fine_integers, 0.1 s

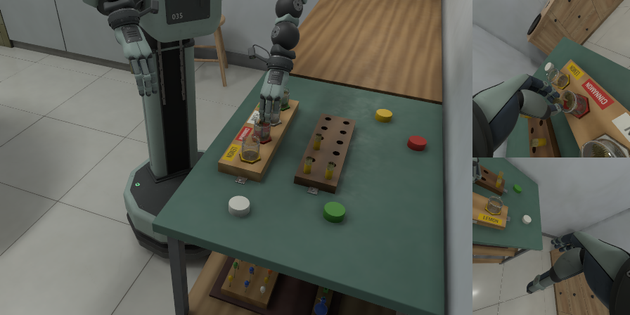R 492 -265 231, 0 0 -100, 100 0 0, 81, tips 13 -10 103, 18 89 104, 3 90 105, -11 90 102. L 566 19 101, 4 -2 -100, -71 70 -4, 10, tips 13 -28 105, 20 -51 106, 5 -51 106, -9 -35 52. Base. Camera 1320 -500 667, -69 39 -61, 48 88 3
49232,-26472,23117,-22196,-22196,13,8060,1253,-1034,10329,1775,8898,10428,330,8962,10528,-1055,8989,10218,56572,1938,10063,-11999,28748,-521,1031,1260,-2813,10461,1994,-5114,10606,498,-5095,10590,-868,-3466,5173,0,0,0

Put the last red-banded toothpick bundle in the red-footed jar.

49218,-26486,23116,-22190,-22190,23,8060,1251,-1032,10330,1776,8896,10428,329,8961,10529,-1056,8987,10219,56575,1947,9874,-11986,28703,-496,0,1360,-3313,10361,1894,-4614,10406,498,-4795,10390,-868,-3467,5073,2,-5,1
